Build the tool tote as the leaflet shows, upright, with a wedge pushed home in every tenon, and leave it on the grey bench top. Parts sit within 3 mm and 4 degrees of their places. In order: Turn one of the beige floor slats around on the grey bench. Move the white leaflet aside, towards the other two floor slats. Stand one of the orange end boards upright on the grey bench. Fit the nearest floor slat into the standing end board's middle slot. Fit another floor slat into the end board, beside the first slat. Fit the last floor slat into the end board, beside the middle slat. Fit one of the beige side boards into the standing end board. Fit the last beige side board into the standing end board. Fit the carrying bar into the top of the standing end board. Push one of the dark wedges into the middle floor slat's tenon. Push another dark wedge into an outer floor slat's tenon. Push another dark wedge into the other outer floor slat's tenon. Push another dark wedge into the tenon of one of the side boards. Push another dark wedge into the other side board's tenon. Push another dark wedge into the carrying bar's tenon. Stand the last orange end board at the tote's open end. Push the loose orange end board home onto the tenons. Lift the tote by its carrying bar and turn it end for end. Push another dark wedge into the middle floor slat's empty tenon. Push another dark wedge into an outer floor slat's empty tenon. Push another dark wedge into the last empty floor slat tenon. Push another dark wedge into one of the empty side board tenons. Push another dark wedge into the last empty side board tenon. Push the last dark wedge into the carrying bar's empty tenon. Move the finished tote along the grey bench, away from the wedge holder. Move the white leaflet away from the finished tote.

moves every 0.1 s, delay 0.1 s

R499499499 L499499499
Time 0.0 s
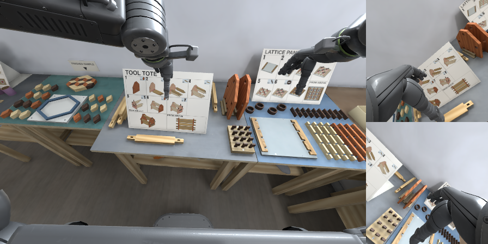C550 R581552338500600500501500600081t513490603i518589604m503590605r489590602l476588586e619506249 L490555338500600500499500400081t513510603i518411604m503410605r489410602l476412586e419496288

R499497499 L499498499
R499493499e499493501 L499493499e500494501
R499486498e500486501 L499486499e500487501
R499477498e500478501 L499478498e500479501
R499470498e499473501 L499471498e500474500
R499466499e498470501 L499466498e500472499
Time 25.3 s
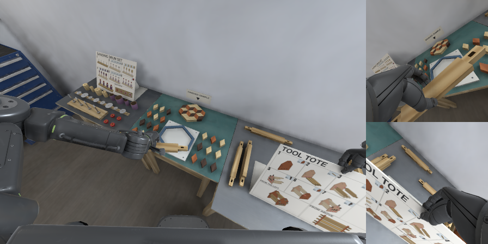C550 R647615295477587457541548578000t513533604i520544606m506544605r492533551l483532546e629529231 L470628326500600501492501400032t513484604i519439605m505440605r492466549l483468545e400551297

R496475493
R495476493499499501500
R495479493499498501500
R496486495
R497492497500498500500
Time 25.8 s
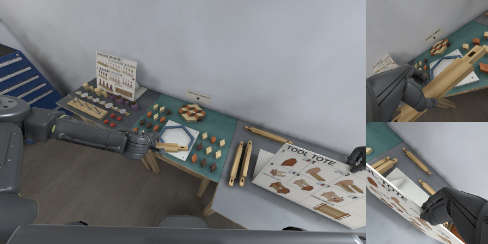C550 R646607293478587457540549578000t513533604i520543606m506544605r492533551l483532546e628525228 L471628326500600501492501400032t513484604i519439605m505440605r492466549l483468545e400551297

hold
hold
hold
hold
hold
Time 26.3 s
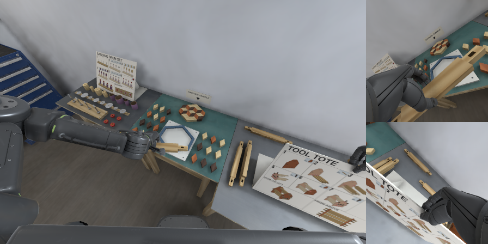C550 R645606292478587456538549578000t513533604i520543606m506544605r492533551l483532546e628524227 L471628326500600501492501400032t513484604i519439605m505440605r492466549l483468545e400551297

R501500503500501500500
R504502507
R506504511
R506505513500501500500
R506505514
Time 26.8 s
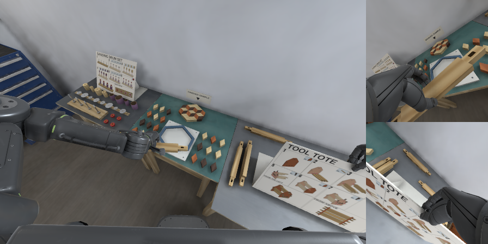C550 R647607294478587456539549578000t513533604i520543606m506544605r492533551l483532546e628526229 L471628326500600501492501400032t513484604i519439605m505440605r492466549l483468545e400551297

R506505513500501500500
R505505512500501500500
R505505510
R503506507
R502506505
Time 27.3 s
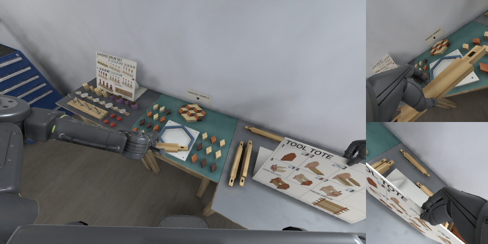C550 R649609300477587457540549577000t513533604i520543606m506544605r492533551l483532546e630533233 L470628326500600501492501400032t513484604i519439605m505440605r492466549l483468545e400551297

R503507507
R505507512
R507509516
R508511518
R508511517
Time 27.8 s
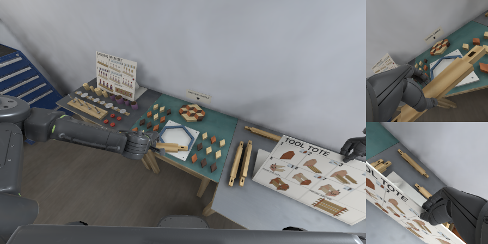C550 R652612305477587457540549577000t513533604i520543605m506543605r492533551l483532546e631539237 L471628326500600501492501400032t513484604i519439605m505440605r492466549l483468545e400551297

R506510514
R503507508
hold
hold
hold
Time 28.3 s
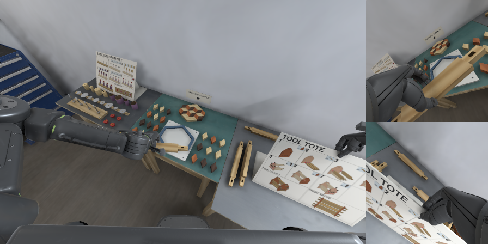C551 R655616310477587456540549577000t513533604i520543606m506544605r492533551l483532546e631548242 L471628325500600501492501400032t513484604i519439605m505440605r492466549l483468545e400551297

hold
R499500499
hold
hold
R499500498t501511496i498495498m499495498
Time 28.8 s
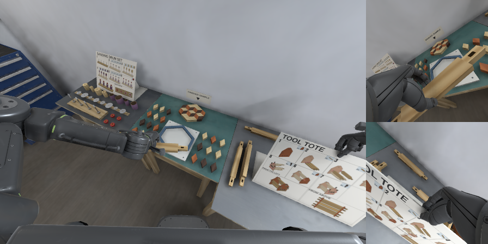C550 R655616310477587457540549577000t513533604i520543606m506544605r492533551l483532546e631548242 L471628325500600501492501400032t513484604i519439605m505440605r492466549l483468545e400551297

Rt500499500i500499500m500499500
Ri500501500m500501500
Rt500499500i500501500m500502500
Rt500499500i500502500m500502500
Rt500498500i500503500m500503500
Rt500492500i500508499m500510499r500500502l500500501
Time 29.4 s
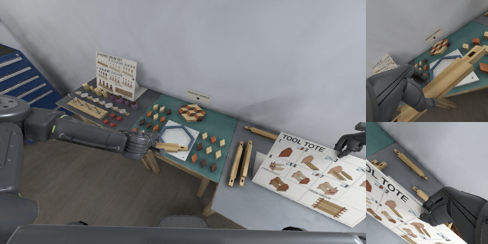C550 R655616310477587457540549577003t513531605i520546606m505546606r492533551l483532546e631548242 L471628325500600501492501400032t513484604i519439605m505440605r492466549l483468545e400551297

Rt500489500i500515499m500515499r500500503
Rt500491500i499513499m500512499r500501503l500500501
Ri500507500m500505500r500501502l500500501
Ri500501500l500500501
Rm500498501r500500501l500500501
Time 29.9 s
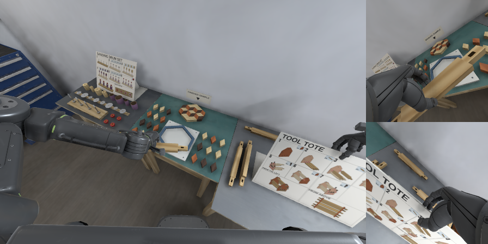C550 R655616310477587457540549577027t513520605i520560605m505560605r492534554l482532548e631548242 L471628326500600501492501400032t513484604i519439605m505440605r492466549l483468545e400551297

Ri500499500l500500501
Rm500499500l500500501
Rl500500501
hold
Rl500501501
hold
R499497499
R501489503
R502479507501500499500
R500470507503497498500
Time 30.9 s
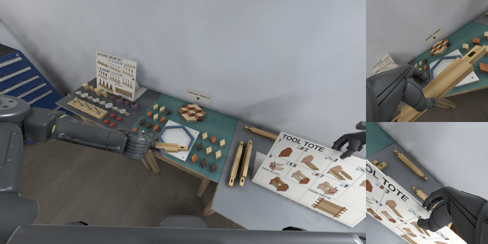C550 R655615311477587457540549577027t513520605i520559605m505558605r492534555l482533550e631548243 L471628326500600501492501400032t513484604i519439605m505440605r492466549l483468545e400551297

R495464504507493496500
R489459499511489495500
R483456494514486494500
R480455491516484495500
R478456489517483495500
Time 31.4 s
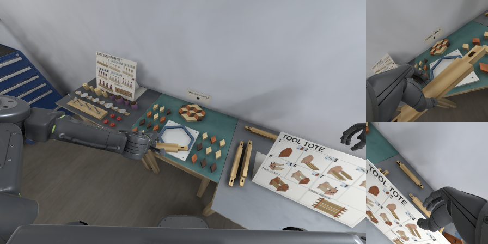C550 R653600312488593466533536587027t513520605i520559605m505558605r492534555l482533550e631539237 L470628325500600501492501400032t513484604i519439605m505440605r492466549l483468545e400551297

R478457488518483496500
R477458487518483497500
R475460486518482498500
R472466485518482499500
R469482484519482500500
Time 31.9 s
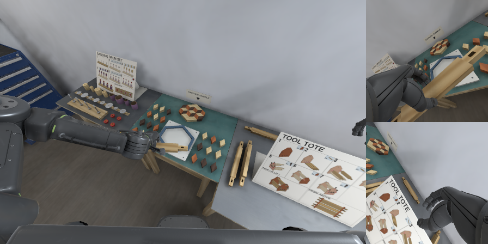C550 R644583309499599488511512599027t513520605i520559605m505558605r492534555l482533550e626523222 L471628326500600501492501400032t513484604i519439605m505440605r492466549l483468545e400551297

R468501484519483501500
R470519485519483501500
R474531486518482502500
R477538487518482503500
R479541488518482504500
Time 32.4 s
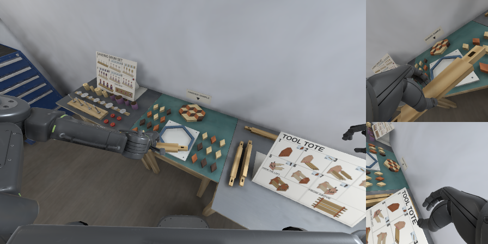C550 R633587304498599514486486598027t513520605i520559605m505558605r492534555l482533550e623526207 L471628326500600501492501400032t513484604i519439605m505440605r492466549l483468545e401551297

R480542489518483505500
R480540490517483505500
R482535491515485505500
R484528493512488504500
R489518496507492503500
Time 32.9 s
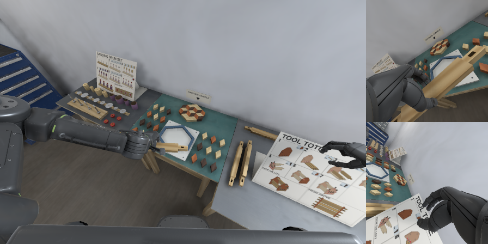C550 R625603301486593535467462586027t513520605i520559605m505558605r492534555l482533550e622548199 L471628326500600501492501400032t513484604i519439605m505440605r492466549l483468545e400551297

hold
hold
hold
hold
R499499498
B498497500
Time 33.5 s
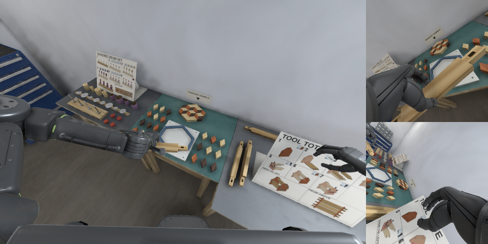C550 R623606301482591538463458583027t513520605i520559605m505558605r492534555l482533550e621555198 L471628326500600501492501400032t513484604i519439605m505440605r492466549l483468545e400551297

B495491500
B492483500
R503500497501500500500 B489477500
B486471499
B483465499
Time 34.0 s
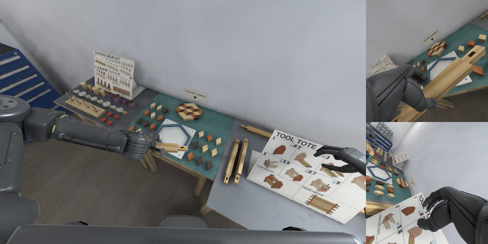C550 R624606300483591538463458583027t513520605i520559605m505558605r492534555l482533550e620555198 L471628325500600501492501400032t513484604i519439605m505440605r492466549l483468545e400551298

B480459500
B477454500
B475450499
B473446499
B471442499
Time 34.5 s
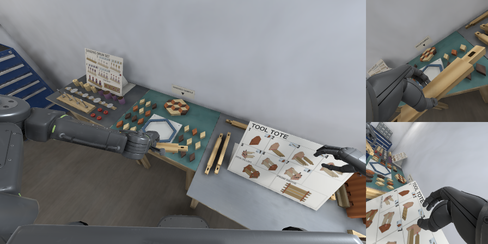C550 R624606300483591538463458583027t513520605i520559605m505558605r492534555l482533550e618555199 L471628326500600501492501400032t513484604i519439605m505440605r492466549l483468545e398551298

B470440499
B470438499
B469437500
B469437500
B469438499
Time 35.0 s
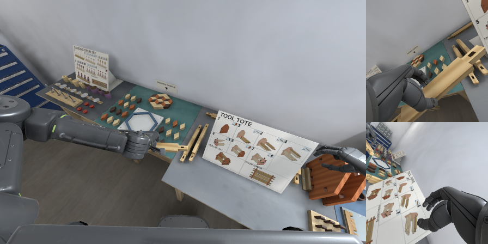C550 R623606300482591538463458583027t513520605i520559605m505558605r492534555l482533550e617555200 L471628326500600501492501400032t513484604i519439605m505440605r492466549l483468545e397551299

B469439499
B470440499
B472442499
B474446499
B476450500
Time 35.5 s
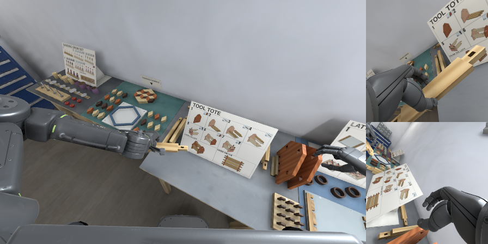C550 R623606301482591539463458583027t513520605i520559605m505558605r492534555l482533550e617555200 L470628326500600501492501400032t513484604i519439605m505440605r492466549l483468545e397551299

B478455500
B480460499
B482466499
B486471500
B489478500
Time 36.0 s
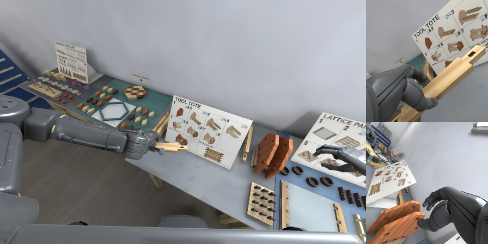C550 R623606301482591539463458583027t513520605i520559605m505558605r492534555l482533550e618555199 L470628326500600501492501400032t513484604i519439605m505440605r492466549l483468545e398551298

B492484500
B495491500
hold
hold
R494499506498496499500t500498500i500502500m500502500
